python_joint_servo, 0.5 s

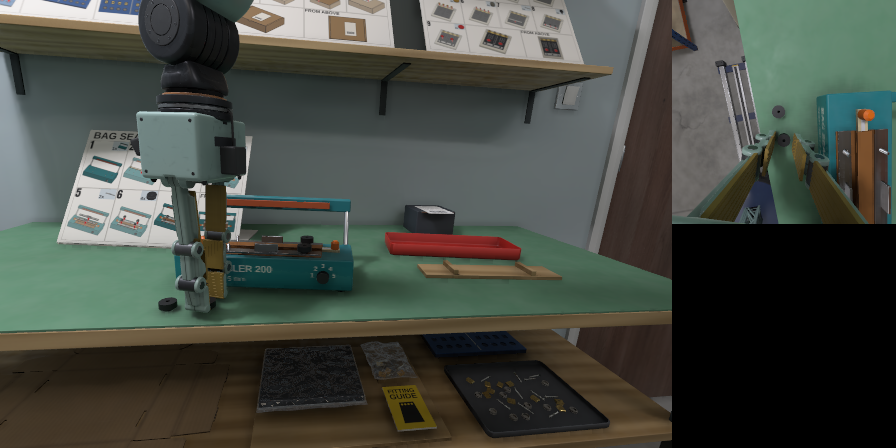R joints 29 38 109 0 33 -11, 665 -349 33, 0 0 -100, -32 -95 0, 33. Torso joints 25. Base. Camera 540 101 237, -14 -96 -23, -99 13 4
arm.servo_j([0.503, 0.655, 1.911, 0.005, 0.577, -0.184])
arm.gripper.move(0.033)
torso.move(0.025)
base.move(0.000, 0.000, 0.000)

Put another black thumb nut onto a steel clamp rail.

arm.servo_j([0.503, 0.657, 1.914, 0.005, 0.569, -0.184])
arm.gripper.move(0.017)
